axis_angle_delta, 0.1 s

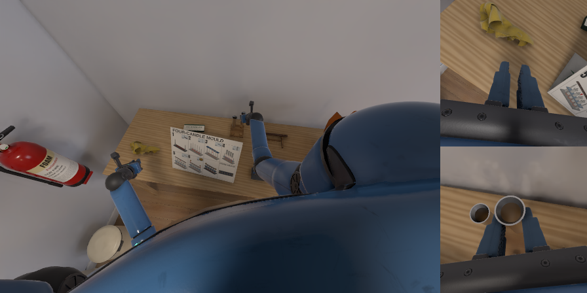R 670 -436 943, 69 -12 -71, -17 -99 0, 27. L 550 276 1013, 70 -6 -71, -8 -100 0, 16. Base. Camera 92 -25 1739, 46 -18 -87, -37 -93 0

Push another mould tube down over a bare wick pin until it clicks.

right position: 0.0 0.0 0.0; rotation: -0.25 -0.94 -0.25 0.1; gripper: 0.0
left position: 0.0 0.0 0.0
base: -0.5 0.0 -0.6
